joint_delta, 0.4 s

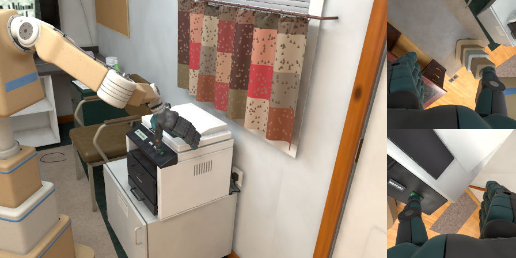R joints -25 66 105 -144 67 -76, 294 -663 388, 17 -40 -90, -1 -91 40, 156, tips 0 -96 180, 43 93 184, 14 93 184, -14 93 184, -43 93 184. L joints 25 122 133 -50 87 -47, 281 337 803, 0 0 -100, 0 -100 0, 156, tips 0 97 180, 43 -93 183, 14 -93 183, -14 -93 183, -43 -93 183. Torso joints 633. Camera -1019 -1054 1093, 88 21 -42, 25 -97 3

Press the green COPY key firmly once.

R488521519508501521500t500500500i500499500m500499500r500499500l500500500 L501498500499502502500
